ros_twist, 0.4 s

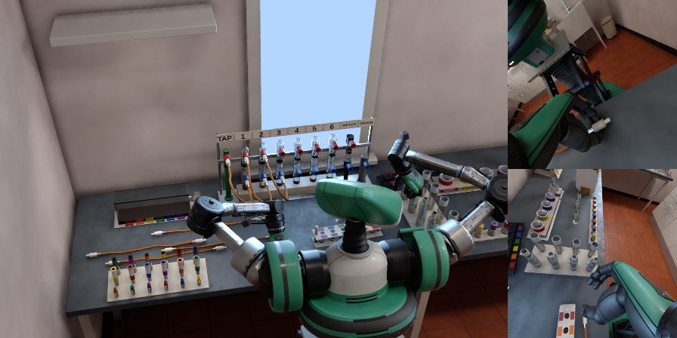R 456 -307 236, 35 19 -92, -35 -88 -32, 37, tips 14 21 125, 24 73 125, 6 72 126, -10 40 66, -21 39 59. L 372 154 15, 0 1 -100, 99 15 0, 18, tips 16 -27 125, 24 -59 126, 6 -61 125, -10 -40 66, -21 -39 59. Base. Camera -948 426 1520, 78 -12 -62, -16 -99 -2

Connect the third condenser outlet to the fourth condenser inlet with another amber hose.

right_twist: {linear: {x: 0.000, y: 0.000, z: 0.000}, angular: {x: 0.00, y: 0.00, z: 0.00}}
right_gripper: {position: 0.036}
right_thumb: {thumb_x: 0.000, thumb_y: 0.000, thumb_z: 0.000}
right_index: {index_x: 0.000, index_y: 0.000, index_z: 0.000}
right_middle: {middle_x: 0.000, middle_y: 0.000, middle_z: 0.000}
right_ring: {ring_x: 0.000, ring_y: 0.000, ring_z: 0.000}
right_little: {little_x: 0.000, little_y: 0.000, little_z: 0.000}
left_twist: {linear: {x: 0.000, y: 0.000, z: 0.000}, angular: {x: 0.00, y: 0.00, z: 0.00}}
left_gripper: {position: 0.000}
left_thumb: {thumb_x: 0.000, thumb_y: 0.000, thumb_z: -0.001}
left_index: {index_x: 0.001, index_y: 0.002, index_z: 0.000}
left_middle: {middle_x: 0.000, middle_y: 0.017, middle_z: 0.000}
left_ring: {ring_x: 0.000, ring_y: 0.000, ring_z: 0.000}
left_little: {little_x: 0.000, little_y: 0.000, little_z: 0.000}
cmd_vel: {linear: {x: 0.000, y: 0.000}, angular: {z: 0.000}}
